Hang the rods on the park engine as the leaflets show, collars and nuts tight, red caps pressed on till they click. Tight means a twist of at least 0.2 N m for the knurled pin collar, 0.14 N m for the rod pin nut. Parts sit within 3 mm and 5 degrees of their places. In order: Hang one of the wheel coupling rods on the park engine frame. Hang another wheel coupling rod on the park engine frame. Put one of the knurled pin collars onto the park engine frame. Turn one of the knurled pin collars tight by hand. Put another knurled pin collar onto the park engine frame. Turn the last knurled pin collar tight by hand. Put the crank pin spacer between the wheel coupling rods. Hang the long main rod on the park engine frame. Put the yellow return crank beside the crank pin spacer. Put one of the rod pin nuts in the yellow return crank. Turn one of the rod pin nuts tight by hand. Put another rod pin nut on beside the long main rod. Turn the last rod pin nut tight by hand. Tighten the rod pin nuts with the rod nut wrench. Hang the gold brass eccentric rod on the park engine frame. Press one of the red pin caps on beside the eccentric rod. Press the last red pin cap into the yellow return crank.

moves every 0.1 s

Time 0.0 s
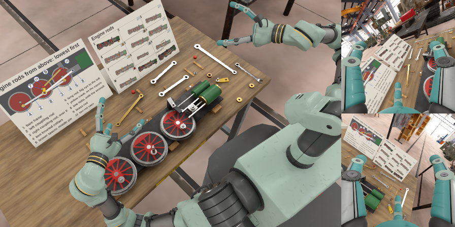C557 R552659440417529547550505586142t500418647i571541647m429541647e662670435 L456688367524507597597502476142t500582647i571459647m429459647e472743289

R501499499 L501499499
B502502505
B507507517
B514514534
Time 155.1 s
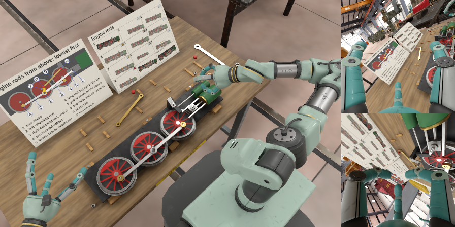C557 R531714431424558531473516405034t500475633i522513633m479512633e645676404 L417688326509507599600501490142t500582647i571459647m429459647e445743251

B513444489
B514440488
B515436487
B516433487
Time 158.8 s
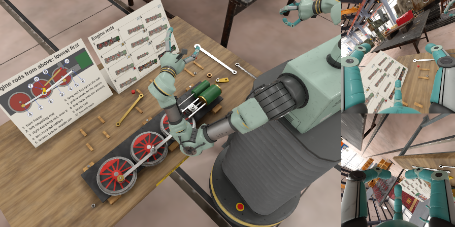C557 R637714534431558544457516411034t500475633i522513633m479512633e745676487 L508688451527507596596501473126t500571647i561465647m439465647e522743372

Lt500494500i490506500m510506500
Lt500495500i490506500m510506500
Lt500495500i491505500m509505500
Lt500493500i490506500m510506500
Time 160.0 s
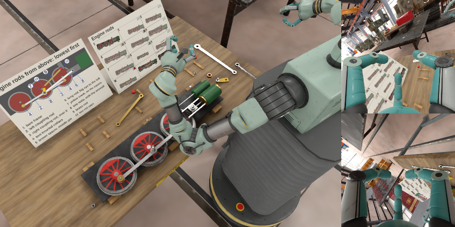C557 R637714534431558544457516411034t500475633i522513633m479512633e745676487 L509688452527507596596501473053t500542644i527485634m473485634e521743372

Lt500488489i497501499m503501499
L501499499t500489492i498501499m502501499
L502499500t500494500i495503498m505503498
L504499502499501499500t500495502i487508493m513508493
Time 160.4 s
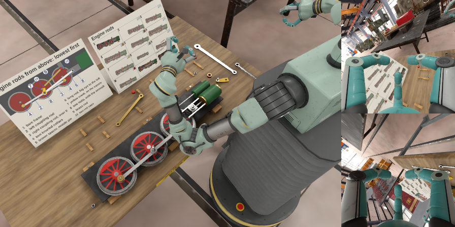C557 R637714534431558544457516411034t500475633i522513633m479512633e745676487 L509688452527507596596502473041t500529633i524486633m476486633e521743372

L507498506499503499500t500504502i500500501m500500501
L510498511498505498500t500501497i503498502m497498502
L515498516497506498500t500499497
L519498520496508497500
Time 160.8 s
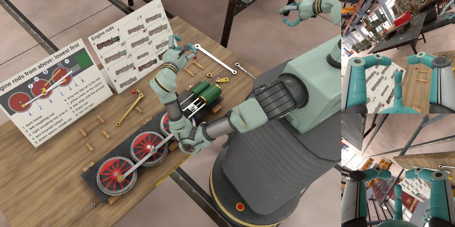C557 R637714534431558544457516411034t500475633i522513633m479512633e745676487 L512688455531509595595499469037t500529633i522487632m478487632e520742375

L524497523495509497500
L528497525493511496500
L533497527492512497500
L537498529491513497500
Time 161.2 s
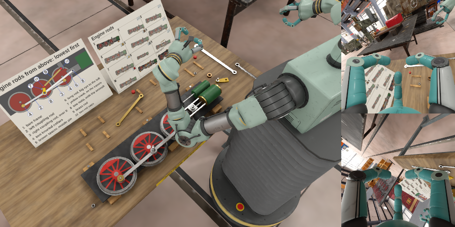C557 R637714533431558544457516411034t500475633i522513633m479512633e745676487 L520688463542514590591493459038t500527633i523487633m477487633e517739381

L541497531490514498500
L545498536488514498500
L550499540485514499500
L554501542484514500500
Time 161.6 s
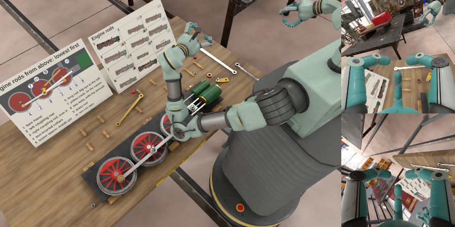C557 R636713530431557544458517411034t500475633i522513633m479512633e744676487 L530689467552522582585486449038t500527633i523487633m477487633e514734387

R501505510 L497501508501499500500 B500500500
hold
hold
hold
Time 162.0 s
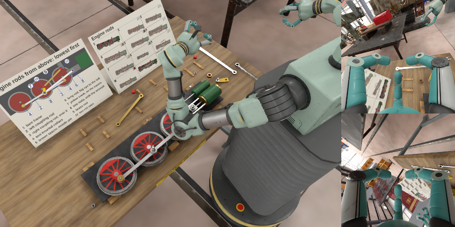C557 R637714533431557544457516411034t500475633i522513633m479512633e744676488 L530688469551523583586488451038t500527633i523487633m477487633e513734386

hold
L498501501500500500500 B500500500
hold
hold
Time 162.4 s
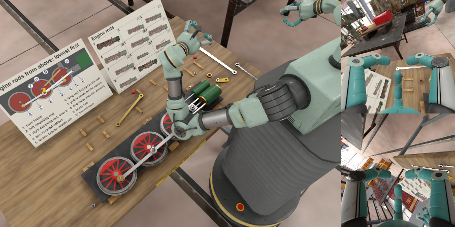C557 R637714533431557544457516411034t500475633i522513633m479512633e744676487 L530688469551523583586488451038t500527633i523487633m477487633e513734386

L497500501e499499497
Le497497494
hold
Le495496492
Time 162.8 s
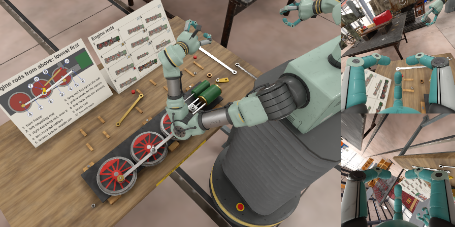C557 R637715534431558544457516411034t500475633i522513633m479512633e744676487 L529688470551523583586488451038t500527633i523487633m477487633e513733385

hold
hold
hold
L501499499
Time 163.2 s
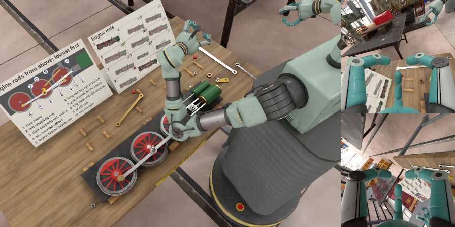C557 R636714533431557544457516411034t500475633i522513633m479512633e745676487 L529688469551523583586488451038t500527633i523487633m477487633e512733383

Le496496494
Le489489482
R499499499 Le482480471
Le479474465
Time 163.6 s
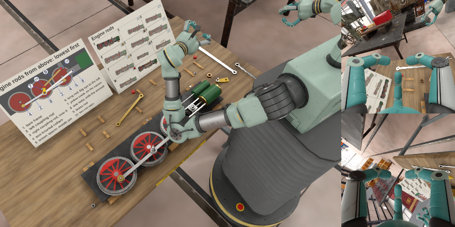C557 R636714533431558543457516411034t500475633i522513633m479512633e744676487 L529688470551523583586488451038t500527633i523487633m477487633e509730378

Le478469463
Le479466464
L500499499e480463467
Le481461470
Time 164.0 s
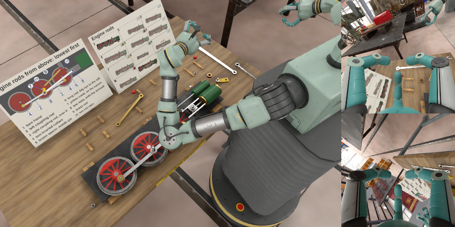C557 R636714533431557544457516411034t500475633i522513633m479512633e744676487 L529688469551523583586488451038t500527633i523487633m477487633e502719366

Le483460473
L500499498e485459475
Le487458478
Le489460481
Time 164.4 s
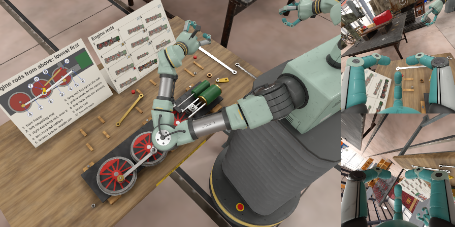C557 R636714533431558544457516411034t500475633i522513633m479512633e744676487 L529688470551523583586488451038t500527633i523487633m477487633e496706357

Le491462485
Le493466489
Le494468491
Le495471493
